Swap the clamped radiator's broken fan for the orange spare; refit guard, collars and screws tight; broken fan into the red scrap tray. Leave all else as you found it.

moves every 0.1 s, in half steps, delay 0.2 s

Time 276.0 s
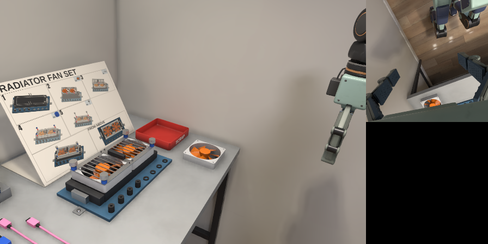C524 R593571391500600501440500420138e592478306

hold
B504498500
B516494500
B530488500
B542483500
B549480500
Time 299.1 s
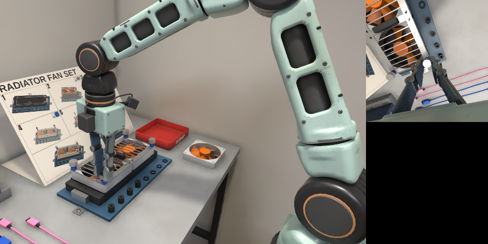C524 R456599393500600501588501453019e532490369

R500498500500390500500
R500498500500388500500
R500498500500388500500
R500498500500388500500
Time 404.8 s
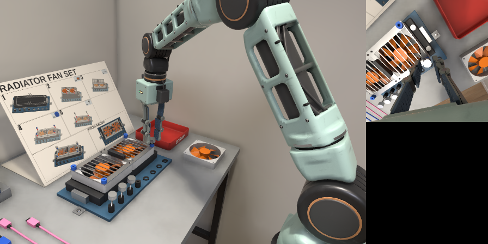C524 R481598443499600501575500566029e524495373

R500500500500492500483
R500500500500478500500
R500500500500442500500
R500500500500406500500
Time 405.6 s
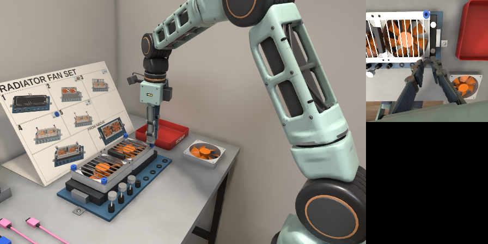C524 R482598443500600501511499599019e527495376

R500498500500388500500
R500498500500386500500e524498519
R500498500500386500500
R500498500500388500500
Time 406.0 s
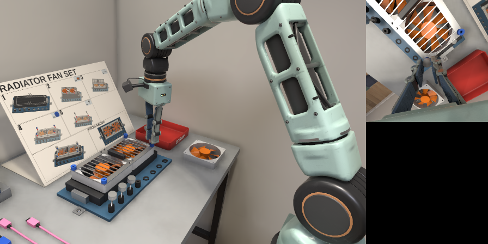C524 R482598443500600501432499573019e531494379

R500498500500388500500
R500498500500388500500
R500498500500388500500
R500498500500388500500
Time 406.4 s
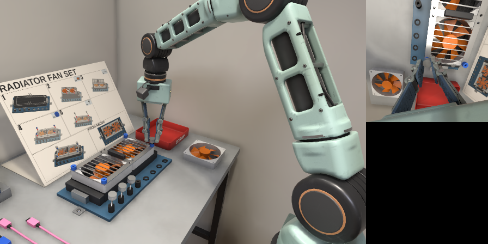C524 R482598443500600501400500496019e536494382

R500498500500386500500
R500498500500388500500
R500496500500388500500
R500496500500386500500e523506521
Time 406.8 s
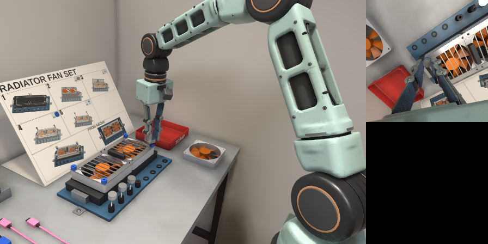C524 R482598443500600501437500422019e540495386

R500496500500388500500
R500496500500390500500
R500496500502390499500
R500496500500388500500
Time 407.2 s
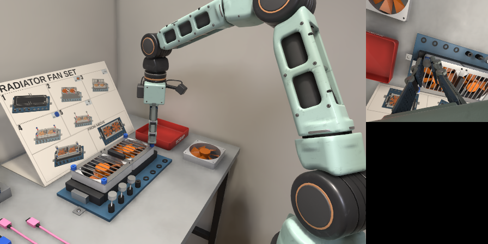C524 R482598443500600500519500402019e544496390

R500496500500388500500
R500496500500386500500
R500496500500388500500
R500496500500388500500e526514524
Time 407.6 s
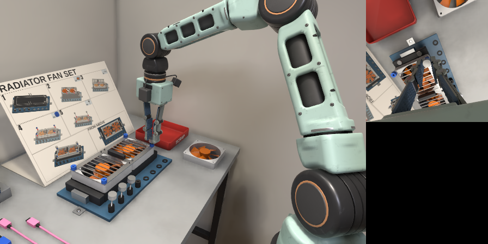C524 R482598443500600501587500450019e548498394

R500496500500388500500
R500496500500388500500
R500496500500390500500
R500498500498396501500
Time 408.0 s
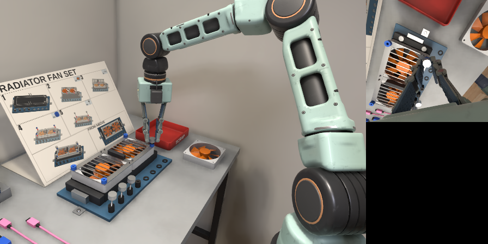C524 R482598443500600501594499533019e553501399

R502502499498434501500
R502502499500478500500
hold
hold
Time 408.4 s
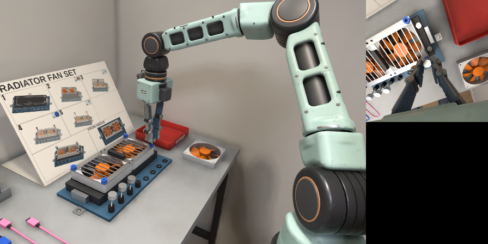C524 R482598443500600501559500581019e557504403

R500478500500524500500
R500458500500546500500
R499450498500552500500
R499454498500552500500
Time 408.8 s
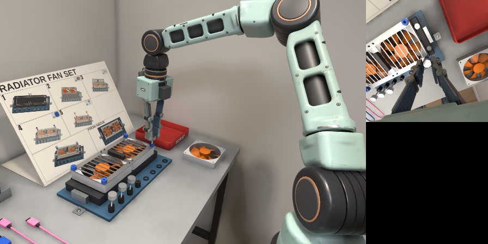C524 R482594443500600501568499573019e556503402

R500468487500544500500
R498484471500538500500
R493494447501548502500
R491498424500560504500
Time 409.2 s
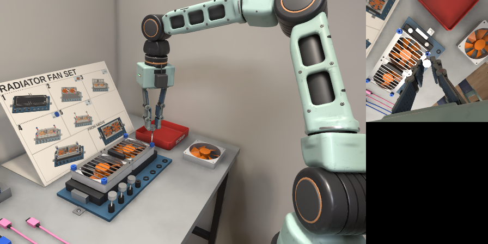C524 R482586441500600501590500544019e555498396

R489500408500570504500
R490500405500574504500
R491500414500568504500
R492502426498558505500
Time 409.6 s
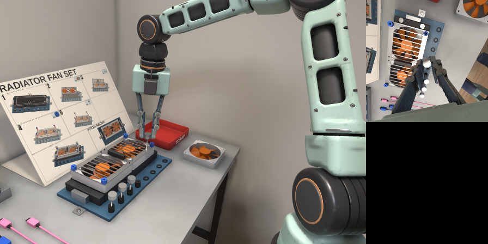C524 R479586424497600503600503498019e555490384

R493510447497544503500
R496522467497528503500
R496538482498514501500
R495550493500506500500e491512527
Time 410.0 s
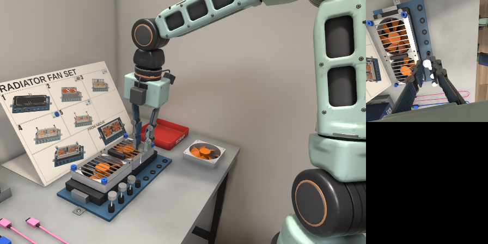C524 R477588410495600504591506460019e554484371

R497550499
R498540501
R500522500
hold
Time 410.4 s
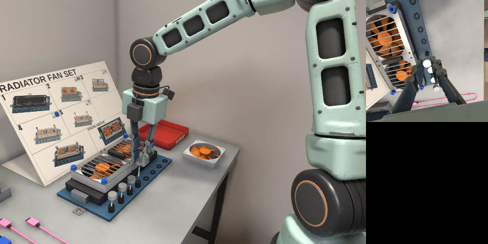C524 R477598408495600504589506455019e552486375

hold
R500500500
hold
R500508500
R498514501
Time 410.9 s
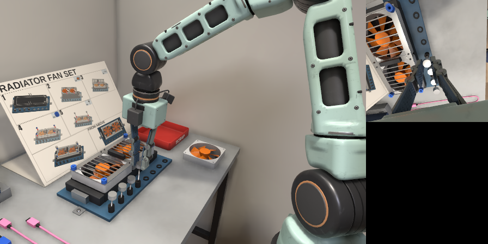C524 R477600408495600504589507455019e551487377

R498518501
R500520500
R500518500
R497516499
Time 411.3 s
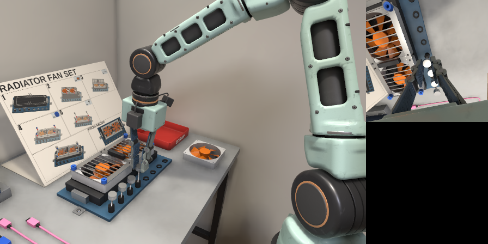C524 R476602408495600504589507455019e550488378

R498510501
hold
hold
R500502500500500500510
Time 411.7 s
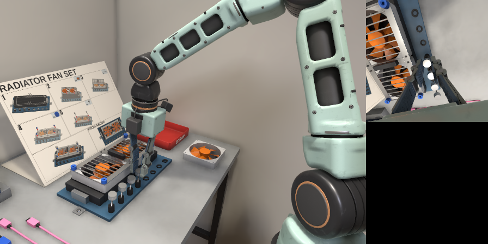C524 R476605408495600504589506455019e549489380

hold
R500500500
hold
R500488500
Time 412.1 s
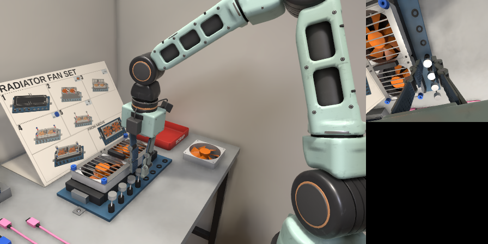C524 R476606408495600504589506455029e549489380

R500466500497500497500
R497454499495504493500
R493458498497510493500
R480470497498528494500
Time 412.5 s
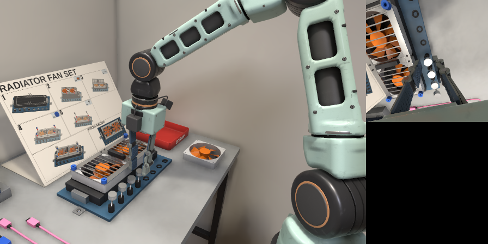C524 R476602408496600503589505455029e550488379

R464482496497554497500
R449494496497578499500
R437500496500594500500
R430500494500602500500
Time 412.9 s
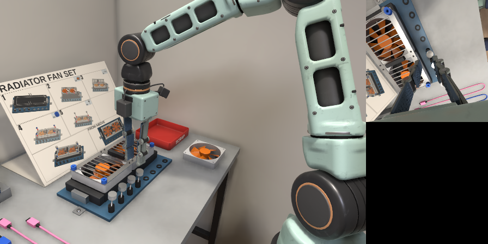C524 R472595408500600501577501436029e546489378

R431500492500604500500
R430500494501606502500
R430500494501606502500
R431500494500604500500e445528495
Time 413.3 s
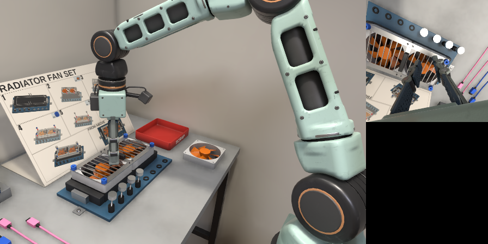C524 R457595407500600500513500401029e534493379

R431500492500606500500e444532493
R436502494503598501500e447530490
R445506495503582501500
R461512498501558502500
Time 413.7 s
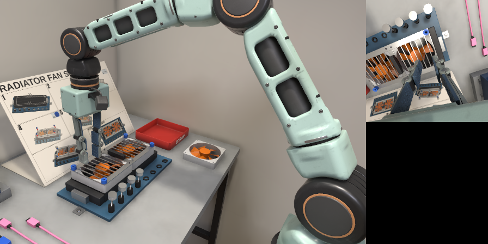C524 R442595405500600500438500422029e521499377

R478520500501534502500
R492518501501516502500
R497510499
hold
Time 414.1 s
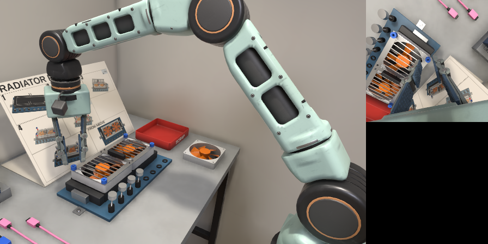C524 R433597405500600501409500459029e513505376

hold
hold
R500508500
R500516500
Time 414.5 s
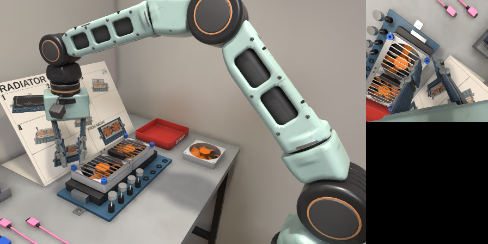C524 R433599405500600501408500460029e513505376

R501518502
R499514503
R500508500
hold
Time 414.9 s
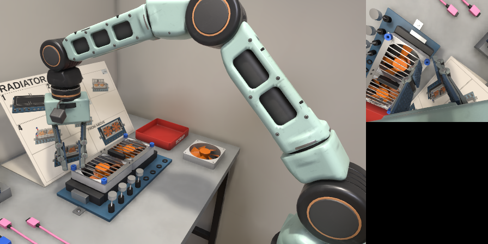C524 R433602405500600501408500460029e512506376

hold
hold
R500500500500500500479
hold
hold
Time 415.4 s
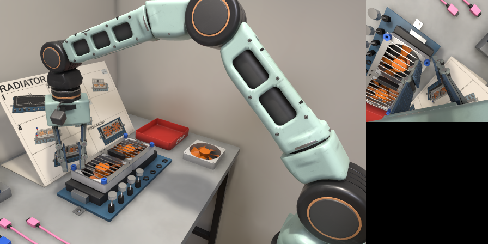C524 R433602405499600501408500460029e512506376

hold
hold
hold
R501498502
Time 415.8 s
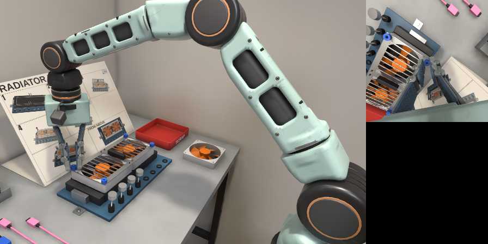C524 R433602405499600501408500460014e512506376

R501482502
R503466501
R514468503
R529480508
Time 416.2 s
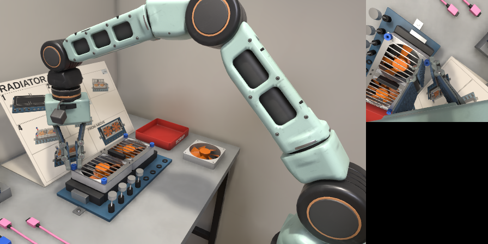C524 R433601405499600501408500460013e512505376

R553490516
R574496521
R588500525
R596500528
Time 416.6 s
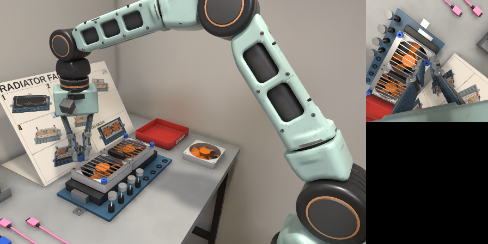C524 R439596407499600501408500460013e518500375

R596500528
R598500527
R591500526
R581500523
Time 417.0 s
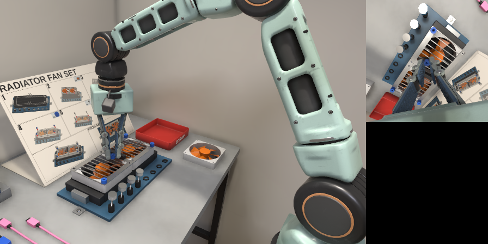C524 R460596413499600501408499460013e532492373

R560506518
R538516511
R519532506
R508544504
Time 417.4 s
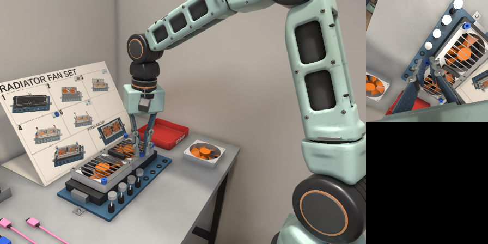C524 R478596417499600501408499460013e541487370

R503554501
R500556500
R499552498
R500540500
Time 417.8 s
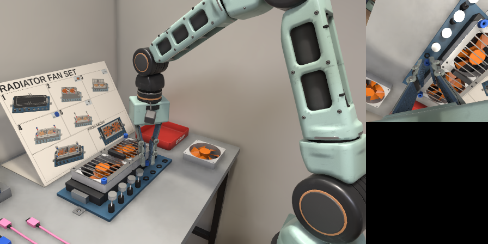C524 R480606418500600501408500460013e539489373

R500522500
hold
hold
hold
